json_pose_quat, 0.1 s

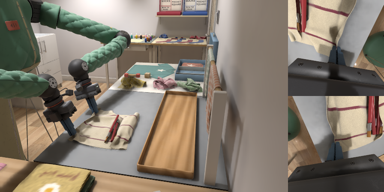R 497 -313 23, 35 5 -93, 93 -10 34, 2. L 529 -121 24, 32 -13 -94, -94 9 -34, 2. Base. Camera 875 -1063 494, -11 92 -38, 99 12 -1
{"right": {"position": [0.497, -0.313, 0.023], "rotation": [0.100, 0.727, 0.663, 0.150], "gripper": 0.002}, "left": {"position": [0.529, -0.121, 0.024], "rotation": [0.080, -0.654, 0.735, -0.159], "gripper": 0.002}, "base": [0.000, 0.000, 0.000]}

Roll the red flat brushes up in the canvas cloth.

{"right": {"gripper": 0.016}, "left": {"gripper": 0.016}}
